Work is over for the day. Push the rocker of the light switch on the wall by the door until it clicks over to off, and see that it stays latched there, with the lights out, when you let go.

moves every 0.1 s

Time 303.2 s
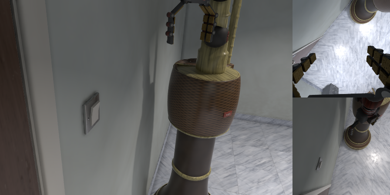C524 R532541442501600501585499553132e573450537

R500498502500500500460
R498500500500500501460
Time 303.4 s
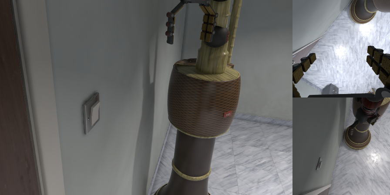C524 R532541442500600501585499553132e573450537

R495503496500499503460
R490507488501498507500
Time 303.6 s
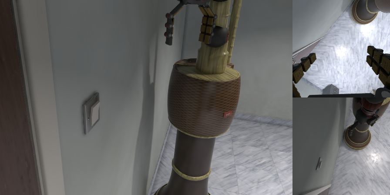C524 R531542440498600501585502553130e573451535

R484512481502498511500
R479517474502498514460
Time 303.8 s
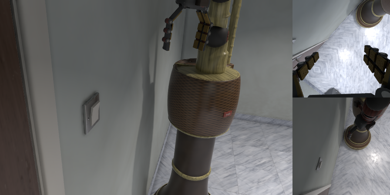C524 R527546435489599503583508555116e572453531

R477519470502497516460
R477519469502496518460
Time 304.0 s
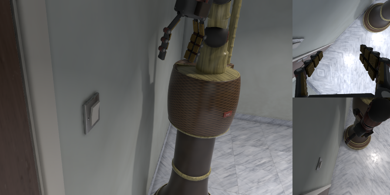C524 R522550428477597505581516557097e571456524

R477519469502496518460
R477519469502496518460
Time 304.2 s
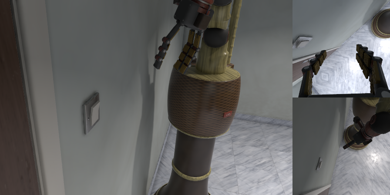C524 R516555421465593506576525560079e571460517

R477519469502496518460
R477519468502496518460
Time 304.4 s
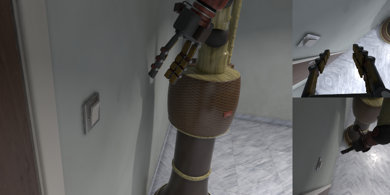C524 R511559414453588507571533562060e571465509

R476519468502496518460
R475519469502496517460
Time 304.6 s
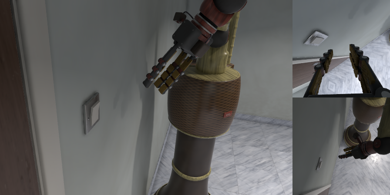C524 R506564407443582507565540565042e570471501

R474518470502497517460
R474517473502497517462
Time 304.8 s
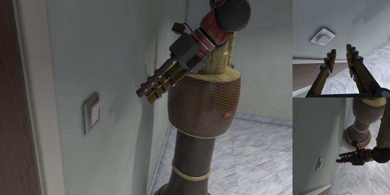C524 R500568400433574508558545567024e570479494

R474516475501496517500
R474513478501496516500
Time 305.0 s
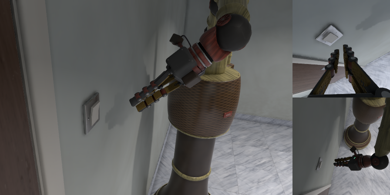C524 R496571396427568507553549569011e569486488

R475511483501496514500
R477508488501497512500
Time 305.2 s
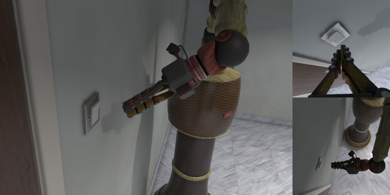C524 R491574391420560506546553571000e568492483

R479505492501498510500
R484503495501498508500
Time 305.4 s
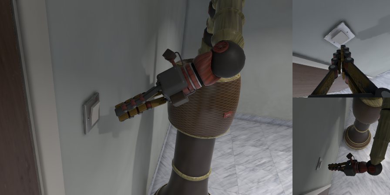C524 R486576389416554506541556572000e567497480

R490501498500498505500
R495499500
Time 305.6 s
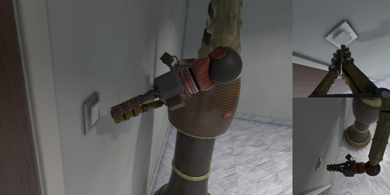C524 R484577388414551505538557573000e566499479

hold
R500498502500500501500
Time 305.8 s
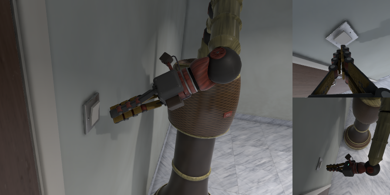C524 R483577388414550505538557573000e566499479

hold
hold
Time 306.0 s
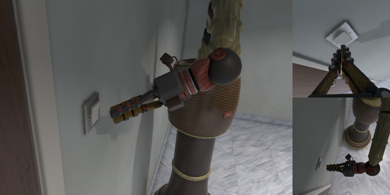C524 R483577388413550505537557573000e566500479

R497498503
R492499506
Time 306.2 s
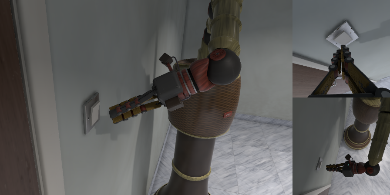C524 R482577388413550505537557573000e566500479

R488500508
R486500508
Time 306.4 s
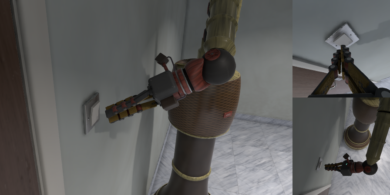C524 R479578389413550505537557573000e564500480

R486500507
R489499505
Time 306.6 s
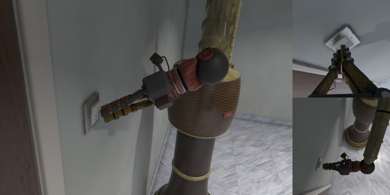C524 R477578390413550505537557573000e563500480

R492499504
R495498504
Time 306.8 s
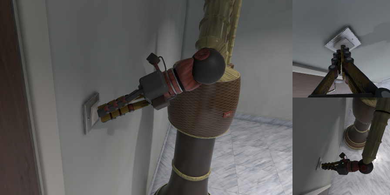C524 R474578390413550505537557573000e562500480

R496498504
R496497504
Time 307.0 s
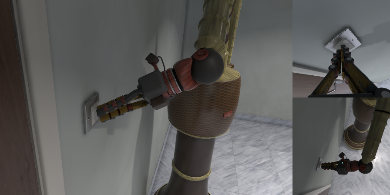C524 R474578390414550505537557573000e561500480

R494498504
R493498504
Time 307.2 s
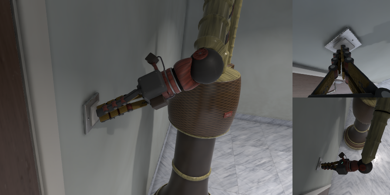C524 R474578391413550505537557573000e561500480

R493498504
hold
hold
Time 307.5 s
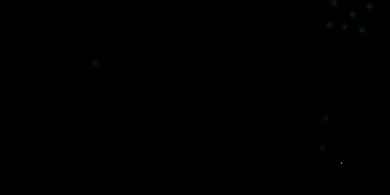C524 R473578391413550505537557573000e560500480

R506498501
R517498499500500500540
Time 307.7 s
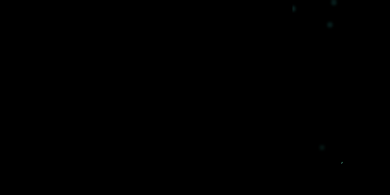C524 R474578391414550505537557573000e561500480

R534496496500500500540
R546494494500500500540
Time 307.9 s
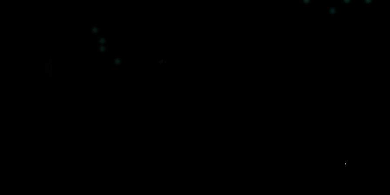C524 R482578389414550505537557573000e564499480

R550494494500500500540
R546494495500500500540
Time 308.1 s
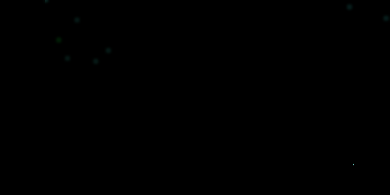C524 R493577387413550505537557573010e570498479

R537494497500500500540
R529495499500500500540
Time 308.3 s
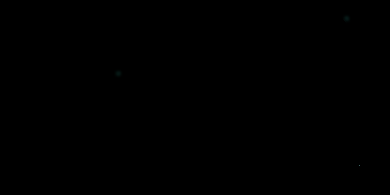C524 R499576386413550505537557573023e574497479

R520496501500500499540
R513496501500500499540
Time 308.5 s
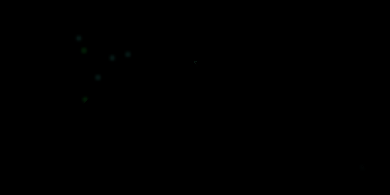C524 R504576386414550505537557573040e576497479

R507497501500500500540
R503498502500500500540
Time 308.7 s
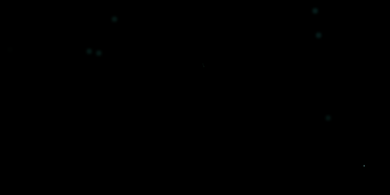C524 R505576386414550505537557573063e577497479

R500498502500500500540
R500498502499500500540
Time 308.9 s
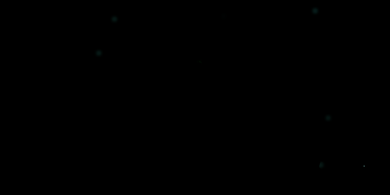C524 R505576386414550505537557573076e577497479

R500498502499500500540
R500497502500500500540
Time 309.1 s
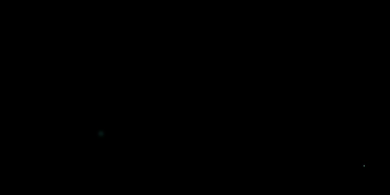C524 R505576386414550504537557573094e577497479

R500497502500500500538
hold
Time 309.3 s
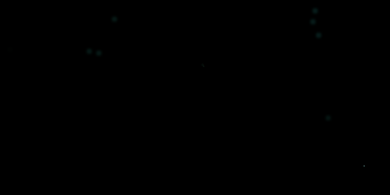C524 R505576386414550504537557573116e577497479

hold
R501497503
